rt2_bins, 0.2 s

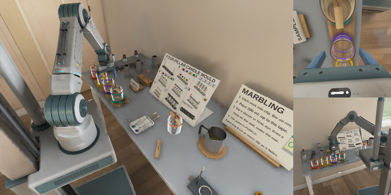R 308 503 118, 1 0 -100, -99 -17 -1, 100. Base. Camera 136 -510 784, 32 69 -65, 90 -44 -2

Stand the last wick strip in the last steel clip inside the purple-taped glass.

0 149 123 142 128 128 128 24 128 128 128
